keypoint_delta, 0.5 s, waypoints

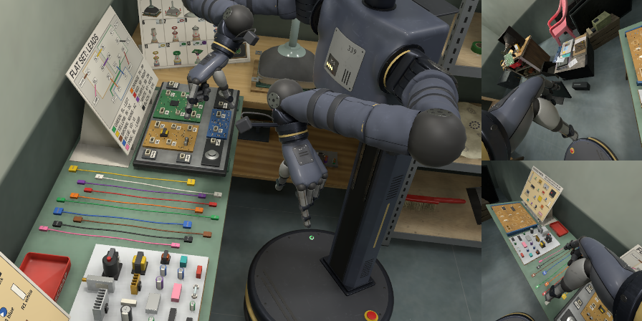R -20 794 1104, 15 94 -31, -89 0 -45, 72, tips 15 -12 123, 15 105 124, 6 44 75, -10 40 66, -21 39 60. L 166 815 818, 0 100 0, -45 0 89, 71, tips 15 12 123, 15 -104 124, 6 -44 75, -10 -40 67, -21 -39 60. Base. Camera 1899, 5 65 76, 100 -7 0

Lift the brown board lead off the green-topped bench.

R500500500505500502497500498t500500500i500500501m500500500r500500500l500500500 L501500500497500504501500496t500500500i501498500m500500500r500500500l500500500 B500500335
